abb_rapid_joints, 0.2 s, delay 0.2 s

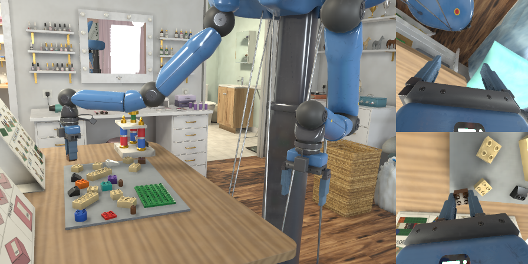R joints 49 36 57 0 -93 -37, 450 -637 58, 0 0 -100, 20 98 0, 30. L joints 1 -29 137 0 -107 -1, 250 219 78, 0 0 -100, 0 100 0, 94. Torso joints 713. Base. Camera 1091 535 424, -75 -62 -20, -64 77 3
T_ROB_R: MoveAbsJ [48.7,35.8,56.9,0.1,-92.8,-37.2], vmax, fine, tool0;
T_ROB_R: g_MoveTo 30.4;
T_ROB_L: MoveAbsJ [1.2,-29.1,136.5,0.0,-107.4,-1.2], vmax, fine, tool0;
T_ROB_L: g_MoveTo 94.0;
Set_torso [712.7];
Set_base [0.0,0.0,0.0];

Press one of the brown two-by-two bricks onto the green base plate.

T_ROB_R: MoveAbsJ [42.6,24.8,79.7,-0.1,-104.9,-13.2], vmax, fine, tool0;
T_ROB_R: g_MoveTo 0.5;
T_ROB_L: MoveAbsJ [1.3,-29.1,136.5,0.0,-107.4,-1.3], vmax, fine, tool0;
Set_base [0.0,0.1,0.0];
